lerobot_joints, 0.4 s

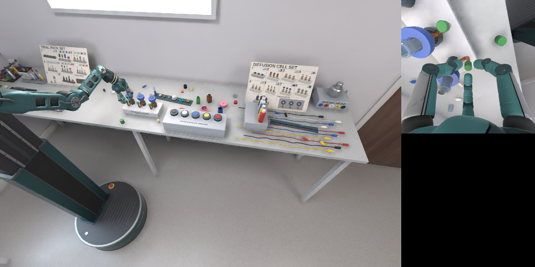R joints -88 40 54 -34 -73 -120, 157 549 127, 0 0 -100, -85 -53 0, 26, tips 0 -21 152, 18 11 153, -18 11 152. Torso joints 835. Base. Camera 888 -295 986, -16 60 -79, 98 21 -3
{"j1.pos": -88.0, "j2.pos": 40.4, "j3.pos": 54.2, "j4.pos": -33.6, "j5.pos": -72.6, "j6.pos": -120.2, "grip.pos": 17, "thumb_x.pos": 0.0, "thumb_y.pos": -21.4, "thumb_z.pos": 152.2, "index_x.pos": 18.3, "index_y.pos": 10.6, "index_z.pos": 152.5, "middle_x.pos": -18.2, "middle_y.pos": 10.5, "middle_z.pos": 152.2, "t1.pos": 835.4, "forward.pos": 0.0, "left.pos": 0.0, "turn_left.pos": 0.0}

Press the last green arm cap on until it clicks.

{"j1.pos": -87.9, "j2.pos": 40.4, "j3.pos": 52.8, "j4.pos": -33.8, "j5.pos": -71.4, "j6.pos": -119.5, "grip.pos": 18, "thumb_x.pos": 0.0, "thumb_y.pos": -21.5, "thumb_z.pos": 152.2, "index_x.pos": 18.7, "index_y.pos": 10.6, "index_z.pos": 152.6, "middle_x.pos": -18.4, "middle_y.pos": 10.7, "middle_z.pos": 152.3, "t1.pos": 835.4, "forward.pos": 0.0, "left.pos": 0.0, "turn_left.pos": 0.0}
